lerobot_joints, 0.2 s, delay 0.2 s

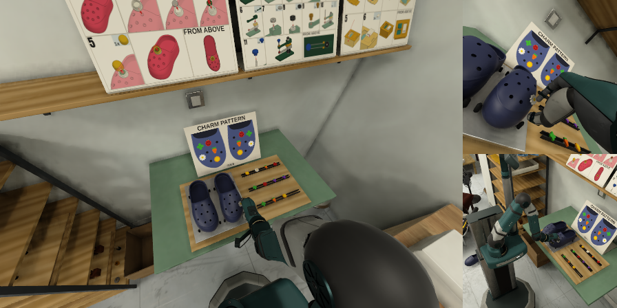R joints -82 32 141 -50 5, 109 471 922, 0 36 -93, 20 92 35, 17, tips 15 24 125, 15 69 126, 6 44 74. Torso joints 671. Base. Head 70 50. Camera -34 245 1618, 22 60 -77, 94 -34 0
{"j1.pos": -81.9, "j2.pos": 31.9, "j3.pos": 140.7, "j4.pos": -50.2, "j5.pos": 4.6, "grip.pos": 18, "thumb_x.pos": 15.1, "thumb_y.pos": 24.3, "thumb_z.pos": 124.6, "index_x.pos": 15.3, "index_y.pos": 69.3, "index_z.pos": 125.7, "middle_x.pos": 6.5, "middle_y.pos": 43.8, "middle_z.pos": 74.2, "t1.pos": 670.6, "forward.pos": 0.0, "left.pos": 0.0, "turn_left.pos": 0.0, "pan.pos": 69.9, "tilt.pos": 50.1}

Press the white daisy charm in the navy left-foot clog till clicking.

{"j1.pos": -82.5, "j2.pos": 34.0, "j3.pos": 139.9, "j4.pos": -51.4, "j5.pos": 4.9, "grip.pos": 18, "thumb_x.pos": 15.2, "thumb_y.pos": 23.6, "thumb_z.pos": 124.6, "index_x.pos": 15.2, "index_y.pos": 69.2, "index_z.pos": 125.7, "middle_x.pos": 6.4, "middle_y.pos": 44.0, "middle_z.pos": 73.8, "t1.pos": 670.6, "forward.pos": 0.0, "left.pos": 0.0, "turn_left.pos": 0.0, "pan.pos": 69.9, "tilt.pos": 50.1}
